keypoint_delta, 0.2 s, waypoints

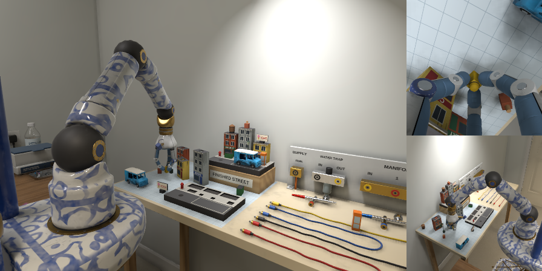R -158 351 1065, 0 100 0, -75 -1 66, 14, tips 0 -15 147, 13 7 146, -13 7 146. Base. Camera 1206, 0 19 98, 100 -1 0

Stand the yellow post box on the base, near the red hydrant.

R502492498490501507511501489t500503499i497498498m503498498 B500500500
